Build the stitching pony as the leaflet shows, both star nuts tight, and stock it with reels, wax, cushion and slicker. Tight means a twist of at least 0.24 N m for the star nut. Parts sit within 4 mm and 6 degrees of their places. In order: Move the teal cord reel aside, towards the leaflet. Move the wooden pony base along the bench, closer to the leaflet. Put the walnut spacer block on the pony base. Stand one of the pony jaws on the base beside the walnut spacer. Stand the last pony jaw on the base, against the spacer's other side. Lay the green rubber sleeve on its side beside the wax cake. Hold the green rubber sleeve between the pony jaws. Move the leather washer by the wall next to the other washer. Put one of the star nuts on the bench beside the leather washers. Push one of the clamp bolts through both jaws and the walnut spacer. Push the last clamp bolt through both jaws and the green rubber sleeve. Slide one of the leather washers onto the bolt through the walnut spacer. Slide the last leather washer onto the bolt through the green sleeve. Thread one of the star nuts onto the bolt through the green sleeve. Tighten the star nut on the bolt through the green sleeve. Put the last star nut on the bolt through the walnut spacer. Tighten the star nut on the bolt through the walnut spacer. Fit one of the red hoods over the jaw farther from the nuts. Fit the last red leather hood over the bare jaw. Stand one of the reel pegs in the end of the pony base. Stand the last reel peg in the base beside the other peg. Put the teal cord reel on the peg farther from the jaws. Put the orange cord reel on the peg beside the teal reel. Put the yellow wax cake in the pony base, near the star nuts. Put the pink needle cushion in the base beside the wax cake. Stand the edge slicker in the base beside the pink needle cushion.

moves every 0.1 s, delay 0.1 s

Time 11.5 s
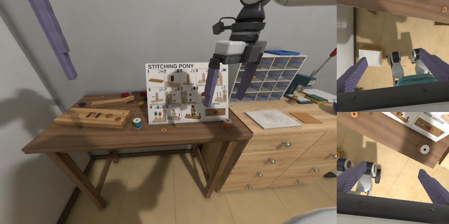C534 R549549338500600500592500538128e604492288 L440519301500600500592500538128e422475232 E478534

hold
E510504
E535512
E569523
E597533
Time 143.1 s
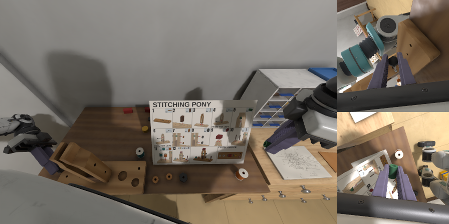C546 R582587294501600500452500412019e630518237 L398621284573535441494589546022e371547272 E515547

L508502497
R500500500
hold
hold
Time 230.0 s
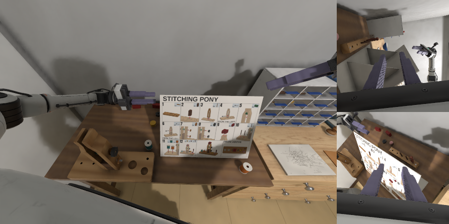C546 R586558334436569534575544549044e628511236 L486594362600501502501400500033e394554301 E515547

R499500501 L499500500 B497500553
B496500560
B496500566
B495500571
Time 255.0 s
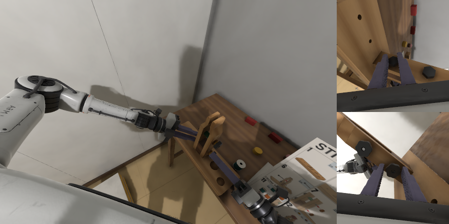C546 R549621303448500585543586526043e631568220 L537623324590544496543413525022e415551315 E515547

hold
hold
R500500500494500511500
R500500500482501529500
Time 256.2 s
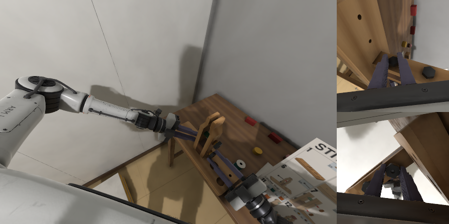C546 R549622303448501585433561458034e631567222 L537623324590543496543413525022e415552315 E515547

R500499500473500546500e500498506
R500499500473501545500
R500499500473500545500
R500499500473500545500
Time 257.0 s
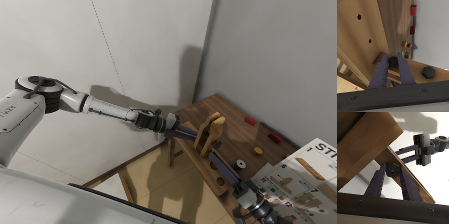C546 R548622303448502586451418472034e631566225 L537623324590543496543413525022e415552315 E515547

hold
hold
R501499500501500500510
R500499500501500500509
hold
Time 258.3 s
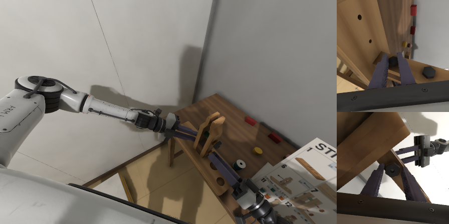C546 R549621303448501586434436461043e631566225 L537623324590544496543413525022e415551315 E515547

R500501500527499455500e500500499
R500500500527499455500
R500500500528499455500
R500500499528500455500
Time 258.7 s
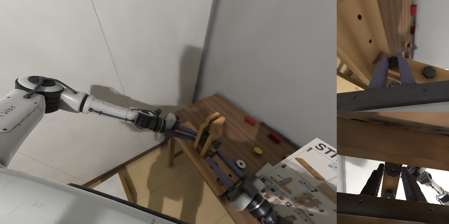C546 R549622303448501585415511448043e631567224 L537623324590544496543413525022e415552315 E515547

R500500500527500455500e500501499
R500500500527500455500
R500499501527499455500
R500500500527499455500
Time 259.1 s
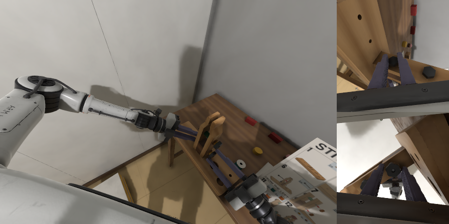C546 R549621303448500586448579468043e631567222 L537623324590544496543413525022e415551315 E515547

R500500500527500455500
R500501500527500455500e500501499
R500500500527499455500
R500500500526499458500
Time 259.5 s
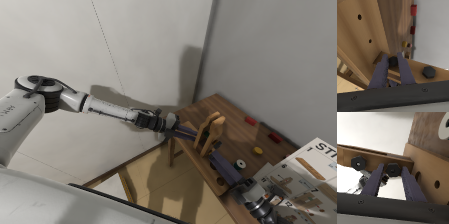C546 R549621303448501585513599507043e631568221 L537623324590544496543413525022e415551315 E515547

R500500499516500474500
hold
hold
R500500500500500500500
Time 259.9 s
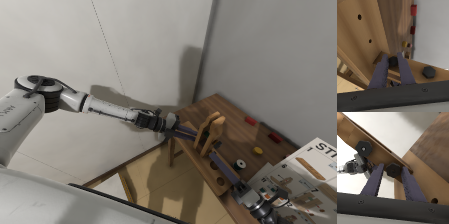C546 R549621303448500585543586526043e631568220 L537623324590544496543413525022e415551315 E515547

hold
R500500500500500500479
hold
hold
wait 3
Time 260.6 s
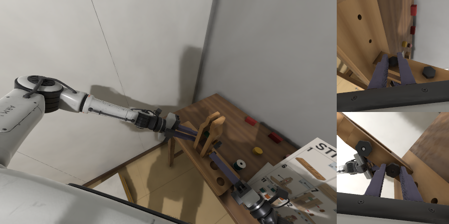C546 R549621303448501586543586526034e631568220 L537623324590544496543413525022e415551315 E515547

R500500500498500503500
R500500500488500519500
R500500501478500537500
R500500500474500544500e500498506
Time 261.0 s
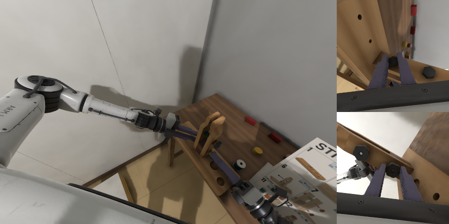C546 R549621303448501585525596514034e631568220 L537623324590544496543413525022e415551315 E515547

R500500500473500545500
R499499500473500545500
R499499500473500545500
R500499500473500545500
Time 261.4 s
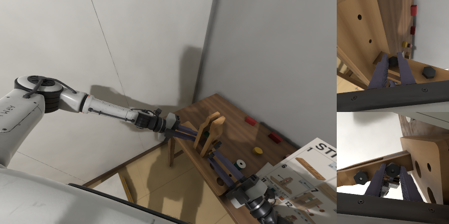C546 R549622303448501586458587474034e631567222 L537623324590544496543413525022e415551315 E515547

R500499500474500545500e500498506
R500499500474500546500
R500499501473501546500
R500499501473501545500
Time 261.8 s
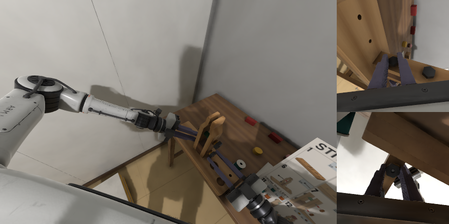C546 R549622303448501585417525449034e631566223 L537623324590544496543413525022e415551315 E515547

R500499500473501545500
R500499500473501546500e499499506
R500499500474501546500
R500499501474501545500
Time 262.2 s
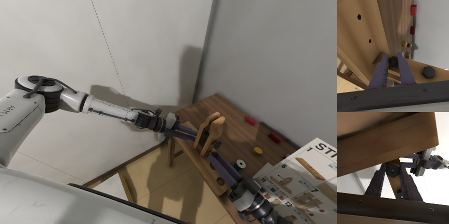C546 R549622303448501585427447456034e631566224 L537623324590544496543413525022e415551315 E515547

R500500501475500542500
R500499500485500526500
R500499500495500509500
hold
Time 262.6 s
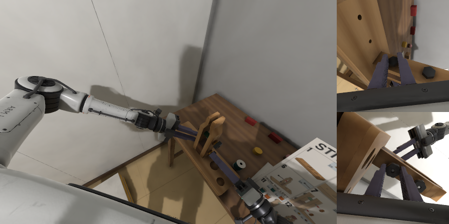C546 R548622303448501585463410478034e631566225 L537623324590544496543413525022e415552315 E515547

hold
R500500500501500501510
R500500500501500501509
hold
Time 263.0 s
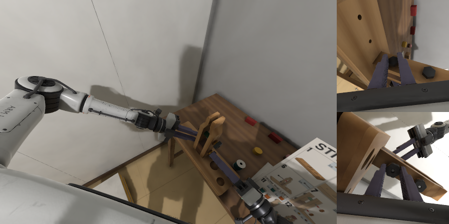C546 R549622303448501585464409479034e631566225 L537623324590544496543413525022e415552315 E515547

hold
R500500500502500497500
R500501500511500481500
R500501500522500464500e500500500
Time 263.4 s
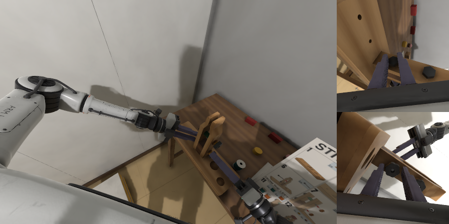C546 R549621303448500585458413475043e631566225 L537623324590544496543413525022e415552315 E515547

R500500499527500456500
R500500500528500455500
R500500500527500455500
R500500500527500455500
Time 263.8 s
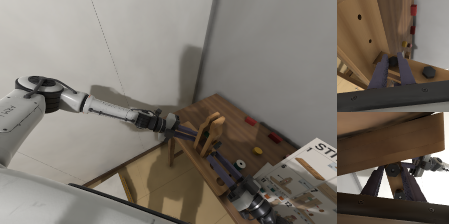C546 R549622303448500586418471450043e631567224 L537623324590544496543413525022e415552315 E515547

R500500500527499455500e500500500
R500500500527499455500
R499500500527499455500
R500500500527500455500
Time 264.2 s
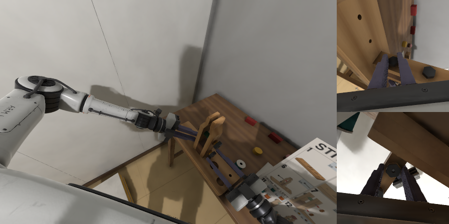C546 R549621303448501585426549454043e631567223 L537623324590544495543413525022e415551315 E515547

R500500500528500455500
R500500500528499455500e500500499
R500500500527499455500
R500500500527500455500
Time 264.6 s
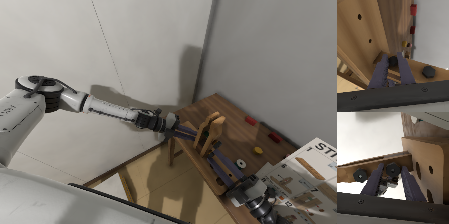C546 R549622303448500585479597487043e631568222 L537623324590544496543413525022e415552315 E515547

R500500499527500455500
R500500500525500458500
R500500500516500474500e500500501
hold
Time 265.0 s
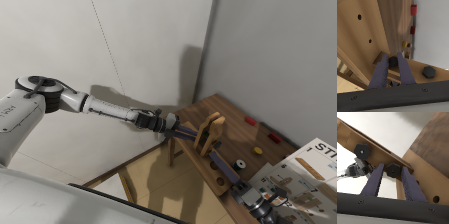C546 R549622303448500586541588524043e631568220 L537623324590544496543413525022e415552315 E515547

hold
hold
R500500500500500500479
hold
hold
